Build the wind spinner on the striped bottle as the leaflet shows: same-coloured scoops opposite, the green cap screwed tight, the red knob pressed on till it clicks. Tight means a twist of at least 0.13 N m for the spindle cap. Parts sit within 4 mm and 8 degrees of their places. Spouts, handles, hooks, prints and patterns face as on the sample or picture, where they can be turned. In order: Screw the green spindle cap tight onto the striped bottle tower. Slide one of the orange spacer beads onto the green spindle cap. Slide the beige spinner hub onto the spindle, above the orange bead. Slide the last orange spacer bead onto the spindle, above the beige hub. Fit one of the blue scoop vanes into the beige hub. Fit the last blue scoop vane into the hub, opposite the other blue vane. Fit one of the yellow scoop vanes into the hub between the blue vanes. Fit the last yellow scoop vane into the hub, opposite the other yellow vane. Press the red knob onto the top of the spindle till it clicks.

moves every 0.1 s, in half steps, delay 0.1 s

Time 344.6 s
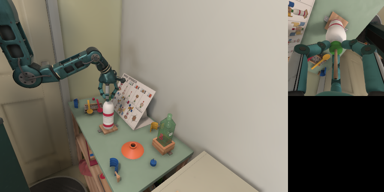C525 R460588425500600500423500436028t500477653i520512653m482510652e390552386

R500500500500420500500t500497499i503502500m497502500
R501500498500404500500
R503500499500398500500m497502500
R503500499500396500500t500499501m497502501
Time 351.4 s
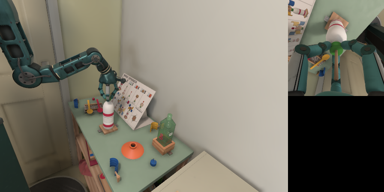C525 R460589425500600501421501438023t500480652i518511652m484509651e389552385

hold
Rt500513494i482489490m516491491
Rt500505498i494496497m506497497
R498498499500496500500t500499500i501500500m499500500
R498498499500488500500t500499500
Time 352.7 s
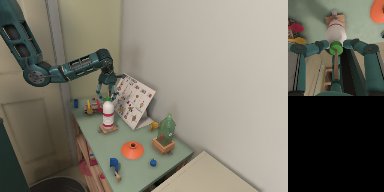C525 R460589425500600500517500401035t500474652i523513652m479512652e403549388

R502500501500448500500
R500500500500480500500
hold
hold
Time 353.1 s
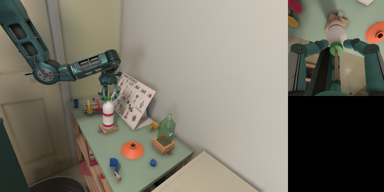C525 R460589425500600500547500412037t500473652i523513652m477513653e407547389

Rt500503500i498499500m503498500
R500500500500502500500t500505500i496498500m505497500
R500500500500506500500t500505500i496498500
R500500500500516500500t500505500i496498500m505497500
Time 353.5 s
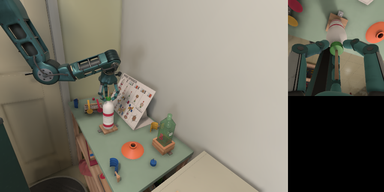C525 R460589425500600500546500411030t500476652i521512652m480511653e407548389

R500500500500542500500t500505500i498499500m505497500
R500500500500568500500t500503499i496498498m505497498
R498500499500588500500t500510495i487492493m514492492
R498500499498598499500t500517491i478487487m522488486
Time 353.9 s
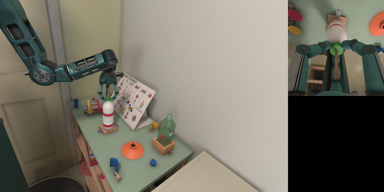C525 R460589425500600500512500401026t500479653i519511652m483510653e400550387

R500500500498604499500t500519490i476486486m524486485
R500500500500604500500m523487485
R499498497501596498500
R499498497501582498500
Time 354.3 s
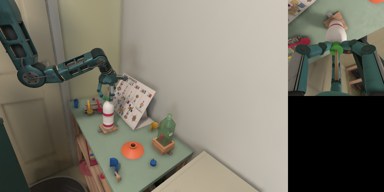C525 R460589425499600500443500418023t500480652i518511652m484509652e391551386

R499498497500552500500
hold
hold
hold
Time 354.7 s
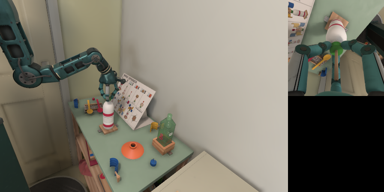C525 R460589425500600501421500439023t500480652i518511652m484509652e390552386

Rt500509496i488493494m512493494
R499498497498498499500t500501500i499500500m501500500
R499498497498496499500t500499500i501500500m499500500
R498498499500488500500t500499500i501501500m499500500
R498500499499460502500t500498499i502501499m499501499
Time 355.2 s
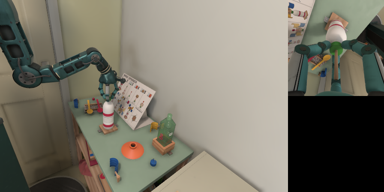C525 R460589425500600500425500434028t500477653i520512652m481511653e390552385

R498500499499430502500t500498499m498501499
R498500499500410500500t500496499i503502500m495503499
R500500500502400501500t500497500m496503500
R502500501502394501500i502501501
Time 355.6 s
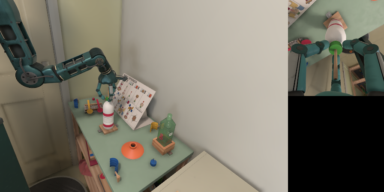C525 R460589424500600500471500404035t500474652i522513652m478513652e395551386

R502500501500396500500t500499501
R502498501500402500500
R502498501500416500500
R500498500500448500500
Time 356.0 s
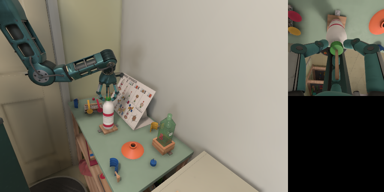C525 R460589425500600500539500408038t500473653i523514653m477513652e406548389

R500500500499480502500
hold
hold
Rt500503500i497499500m502499501
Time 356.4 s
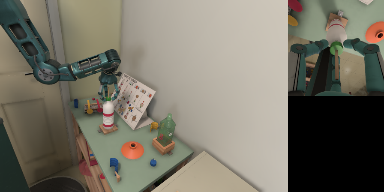C525 R460589425500600499547500412038t500473653i523514653m477513652e407547390

R500500500500502500500t500505500i496497500m503498501
R500500500500506500500t500505500i495497500m504498500
R500500500500516500500t500505500i495497500m505497500
R498500499500542500500t500505500i499500500m505497500
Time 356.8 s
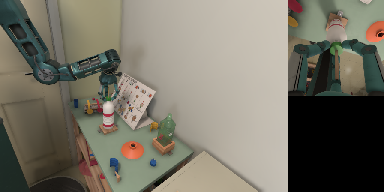C525 R460589425500600500542500409028t500478653i520511653m481511653e407548389

R498500499500570500500t500501500m505497500
R498502499500588500500t500505498i493496497m506497497
R498502499500598500500t500512494i482490491m514492492
R498502499499602497500t500519490i475485485m522488486
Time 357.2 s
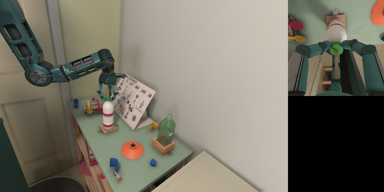C525 R460589425499600500485500401025t500479653i519511653m483510653e398550387

R498500499498602499500t500520489i474485484m523487485
R498500499500596500500t500519490i475485485
R499500497501584498500
R499498497499552497500
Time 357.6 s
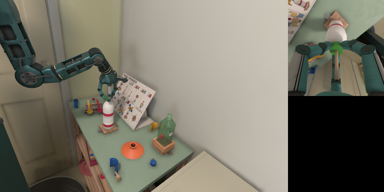C525 R460589425499600501427500432023t500480652i518511652m484509652e391551386

hold
hold
R499498497500500500500
hold
hold
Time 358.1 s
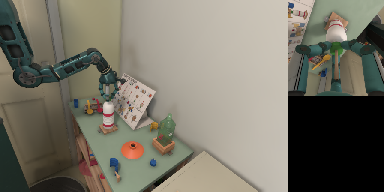C525 R460589425500600500421500439023t500480652i518510652m484509652e390552386

Rt500515493i481488489m517490490
R498498499500498500500t500505498i493496497m506497497
R498498499500496500500t500499500i501500500m499500500
R498498499499488502500t500499500
R499500497499462502500t500499500i501501500m499501500
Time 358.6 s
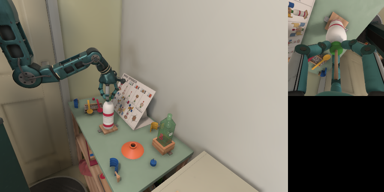C525 R460589425500600500423500436028t500478653i520511653m482510652e390552386

R498500499500432500500t500499500i502501500m498501500
R498500499500410500500t500496500i504502500m495503500
R500500500500398500500t500495500
R503500499500394500500
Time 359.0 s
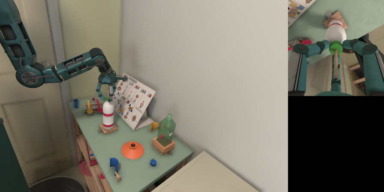C525 R459589424500600499471499404036t500474653i523513653m478513652e395551386

R503500499501396498500t500499500
R502500501502402501500
R502500501502414501500
R500498500500448500500
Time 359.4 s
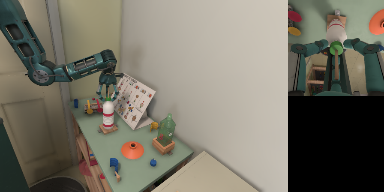C525 R460589425500600500539500408038t500472653i524514653m477513653e406548389

R500500500500480500500
hold
hold
Rt500504500i497498500m503499500
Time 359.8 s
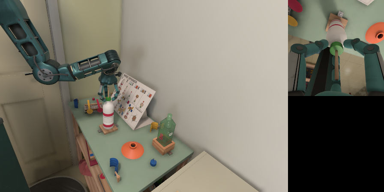C525 R460589425500600500547500412038t500472653i524514653m477513653e407547389

R500500500500504500500t500506500i495497500m504497500
R500500500500508500500t500506500i495497500
R500500500500516500500t500506500i495497500m505497500
R500500500500540500500t500503500i499500500m505497500
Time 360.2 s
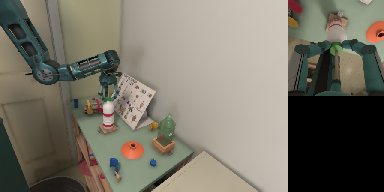C525 R460589425500600500542500409028t500479653i520511653m481511653e406548389

R498500499500568500500t500502499i498499499m501500500
R498500499500590500500t500509496i488493494m509495495
R498502499500598500500t500516492i479488488m518490489
R498500499500602500500t500521489i474485484m523487485
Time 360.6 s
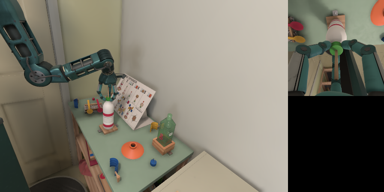C525 R460589425500600500485500401024t500480653i518511653m483510652e398550387

R498500499498602499500
R498500499498596499500
R498498499501584498500
R498498499501552498500
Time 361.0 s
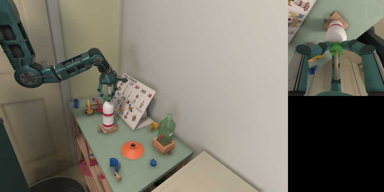C525 R460590425500600500427500432024t500480652i518510652m483510652e390552386

hold
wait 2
Rt500510496i487492494m512493494
Rt500501500i499500500m501500500
R498498499500498500500t500499500i501500500m499500500
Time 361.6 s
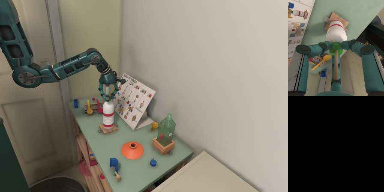C525 R460589425500600500421500438026t500479653i519511653m482510652e390552385

R498500499500490500500t500499500i501501500m499501500
R498500499499462502500t500499499i501501499m499501499
R498500499499432502500t500498499i502501499m498501499
R500500500500410500500t500496499i504502500m496502500
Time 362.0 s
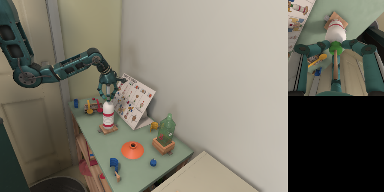C525 R460589424500600500439500421030t500476653i520512652m481511651e391551386

R500500500500400500500t500495500m496502501
R503498499500396500500t500497500
R503498499500396500500
R502500501502402501500t500501500m499501500
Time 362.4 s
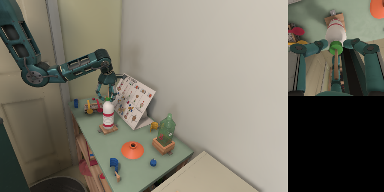C525 R460589424500600500517499401038t500472652i524514653m477513652e401550387

R502500501502414501500
R500498500500448500500
R500498500500480500500
hold
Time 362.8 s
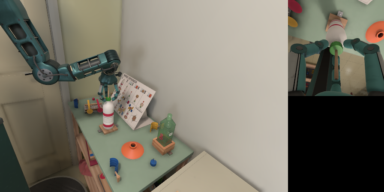C525 R460589425500600500547500412038t500473652i524514653m477514652e407548389

hold
Rt500503500i497498500m502499500
Rt500505500i495497500m504498500
R500500500500506500500t500505500
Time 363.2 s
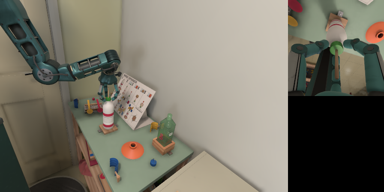C525 R460589425500600500547500411033t500476652i521512653m478513652e407547389

R500500500500516500500t500505500i495497500m504498500
R498500499500542500500t500505500i499500500m504498500
R498502499500568500500t500499500m504498500
R498502499500590500500t500504498i494496497m504498498
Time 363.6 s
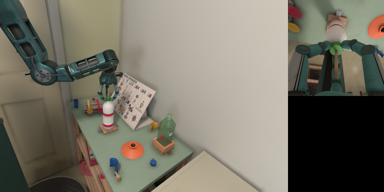C525 R460589425500600500520500402027t500479653i520512653m482511653e403549388

R498502499500600500500t500512495i484491492m512493494
R500500500500602500500t500519491i476486486m520489488
R498500499500602500500t500521490i475485485m522488487
R498500499498596499500
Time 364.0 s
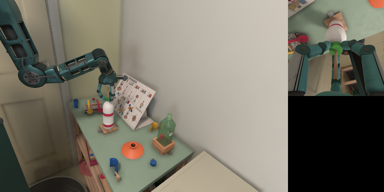C525 R460589425499600500451500413023t500479652i517510652m483510652e393551386

R498500499498584499500i477486486
R500500500501552498500t500520490i477486486
hold
Rt500518491i480487488m518489489
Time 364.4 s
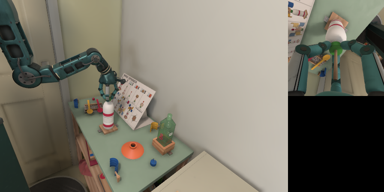C525 R460590425500600501421501439023t500480652i517510652m483510652e389552385

Rt500515493i484489491m514491492
Rt500511495i488492494m511493494
Rt500504498i496497498m504498498
R498498499499498502500t500499500i500500499m499500500
Rt500499500i501500500
R501500498500490500500t500499500i501501500m499501500
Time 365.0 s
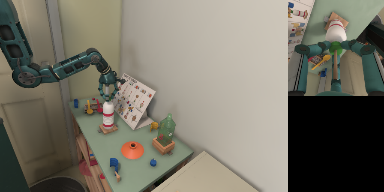C525 R460589425500600500422500438027t500477653i519511652m482510652e390552385

R500500500500462500500t500498500i501501500m498501500
R498500499500432500500t500496500i504502500m496502500
R500500500500410500500t500496500m496502500
R500500500500400500500
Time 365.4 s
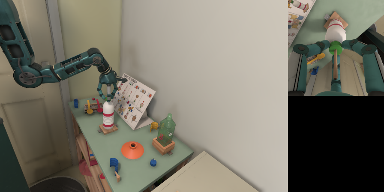C525 R460589424500600500446500416033t500474653i521512652m479512652e393551386

R503500499500394500500t500499500
R503500499500396500500
R502500501502402501500
R502500501502416501500
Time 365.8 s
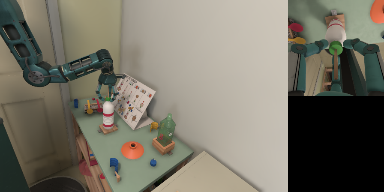C525 R460589424500600500517500401037t500472653i523513653m477513652e403549388

R500500500500448500500
R500500500499480502500
R500500500499496502500
hold
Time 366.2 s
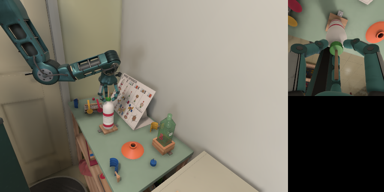C525 R460590424499600500547500412037t500472653i523513653m477513652e407547389

Rt500504500i497499500m502499501
Rt500506500i496497500m504498501
R500500500500502500500t500506500m504498500
R500500500500506500500t500506500i495497500m505497500
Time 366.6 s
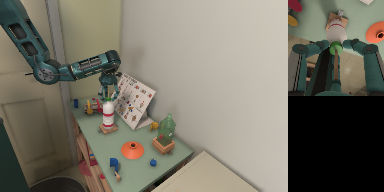C525 R460590424499600500547500412031t500477653i520512653m479512653e407547389

R498500499500516500500t500501500i499500500m505497500
R498500499498542499500m505497499
R498500499498570499500t500509496i490494495m509495495
R500500500500588500500t500516493i482490491m515491491
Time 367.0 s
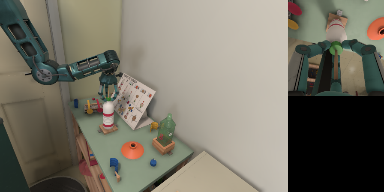C525 R460589424499600499520499402026t500478653i519511653m483510653e403549388

R500500500501598498500t500518492i480488489m517490490
R500500500501602498500t500519491i479487488m519489488
R498500499501602498500t500521490i478486487m521488487
R498500499500596500500t500522489i477486486m522487486
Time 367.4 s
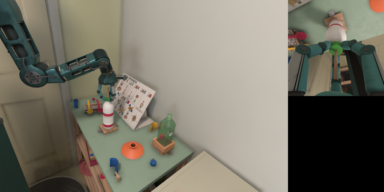C525 R460590425499600500451500413023t500479653i518510652m484509652e393551386

R500500500500584500500i477486486
R500498500500552500500t500521489i477486486
hold
Rt500519491i480487488m519489488
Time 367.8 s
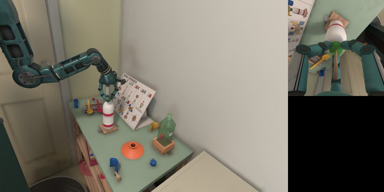C525 R460590425499600501421500439023t500479653i518510652m484509652e390552385

Rt500515493i484489491m515491491
Ri484489491m515491491
Rt500516493i484489491m515490491
Ri484489491m515490491
R499498497i484489491m515490491
Ri484489491m515490491
Ri484489491m515490491
Rt500518492i482487490m517489490
Rt500520490i480486488m519487488
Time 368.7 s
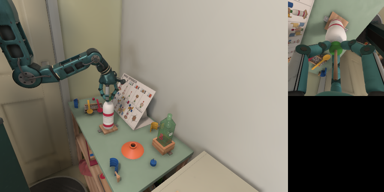C525 R460590425499600501421500438024t500479653i518510652m483510652e390552385

Rt500510496i490493495m510493495
Rt500499500i500500501m500500501
R499498497500498500500i501500500m499500500
R499498497500496500500t500499500i501501500m499501500
R500498500500478500500t500499499i502501499m499501499
R500500500500446500500t500498499i502501499m498501499
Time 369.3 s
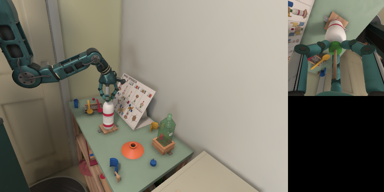C525 R460589424500600500425500434029t500476653i519511653m482511653e390552385

R500500500500418500500t500496500i504502500m495503500
R500500500500402500500t500497500
R500500500500396500500
R502500501500394500500
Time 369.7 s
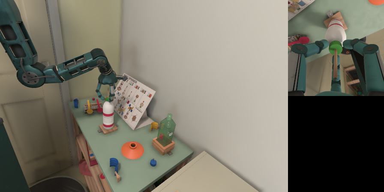C525 R460589424500600500481500402037t500473653i523513652m477513653e397550386

R503500499500396500500
R503498499500404500500
R500498500500428500500
R499500502500466500500
